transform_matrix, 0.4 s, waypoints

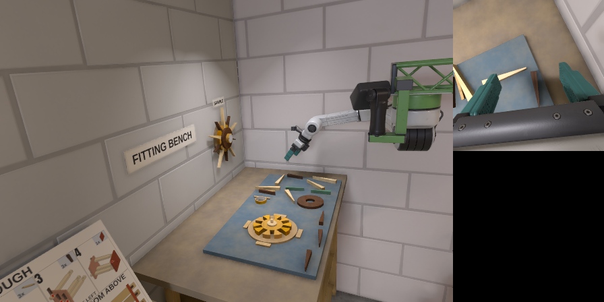R 872 -381 155, 58 -12 -80, -23 -97 -1, 94. Base. Camera 442 1172 679, 46 -84 -28, -89 -46 -9
matrix: 0.781 -0.225 0.582 0.872 -0.190 -0.974 -0.122 -0.381 0.595 -0.015 -0.804 0.155; gripper: 0.094
base: 0.000 0.000 0.000

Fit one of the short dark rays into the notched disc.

matrix: 0.862 -0.215 0.460 0.839 -0.189 -0.977 -0.102 -0.380 0.471 0.001 -0.882 0.135
